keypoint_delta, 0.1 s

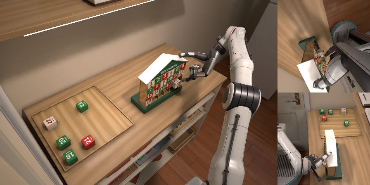R 284 625 832, -94 31 12, 24 89 -39, 83, tips 21 -5 176, 21 138 178, 9 61 105, -14 57 94, -30 56 84. Base. Camera 852, 4 71 71, 100 -6 0

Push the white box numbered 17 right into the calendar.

R499513501502503501499495505t500500500i501500500m500500500r500500499l500500500 B500500500
